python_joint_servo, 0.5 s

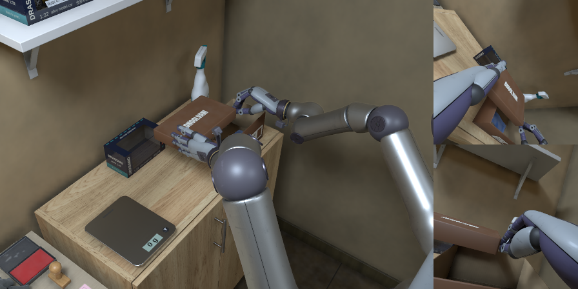R joints -4 54 81 -44 -36 30, 789 -87 167, 53 54 -65, 70 15 70, 0, tips 16 47 137, 23 59 138, 5 57 138, -12 56 134. L joints -22 33 107 38 -34 62, 657 78 237, 74 -67 -8, -58 -69 43, 33, tips 61 -114 82, 33 -158 106, 5 -170 111, -22 -161 106. Camera -213 522 1007, 67 -36 -65, -45 -89 3
right.servo_j([-0.061, 0.939, 1.419, -0.763, -0.628, 0.532])
right.gripper.move(0.000)
right.move_thumb(0.016, 0.047, 0.137)
right.move_index(0.023, 0.059, 0.138)
right.move_middle(0.005, 0.057, 0.138)
right.move_ring(-0.012, 0.056, 0.134)
left.servo_j([-0.379, 0.573, 1.863, 0.662, -0.593, 1.083])
left.gripper.move(0.033)
left.move_thumb(0.061, -0.114, 0.082)
left.move_index(0.033, -0.158, 0.106)
left.move_middle(0.005, -0.170, 0.111)
left.move_ring(-0.022, -0.161, 0.106)

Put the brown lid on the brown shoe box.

right.servo_j([0.108, 0.953, 1.309, -1.085, -0.662, 0.792])
right.move_thumb(0.016, 0.051, 0.136)
right.move_index(0.023, 0.057, 0.137)
right.move_middle(0.005, 0.056, 0.137)
right.move_ring(-0.013, 0.057, 0.134)
left.servo_j([-0.512, 0.724, 1.656, 0.878, -0.604, 0.934])
left.gripper.move(0.032)
left.move_thumb(0.060, -0.114, 0.082)
left.move_index(0.034, -0.158, 0.106)
left.move_middle(0.005, -0.167, 0.114)
left.move_ring(-0.022, -0.159, 0.108)
